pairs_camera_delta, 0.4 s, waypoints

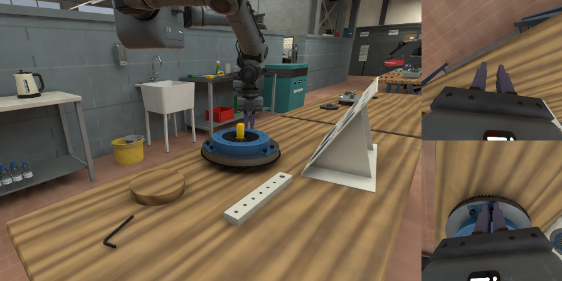R 151 -48 970, 2 94 33, 99 3 -14, 11. L 158 -164 1180, 2 94 33, 99 -7 14, 25. Base. Camera 1218, -2 -94 -33

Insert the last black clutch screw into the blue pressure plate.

R: position x=+4 y=+5 z=+1 rotation rx=+0.6 ry=+25.9 rz=+9.1 grip=-11 | L: position x=+0 y=+0 z=+0 | base forward=+0 left=+0 turn_left=+0.0
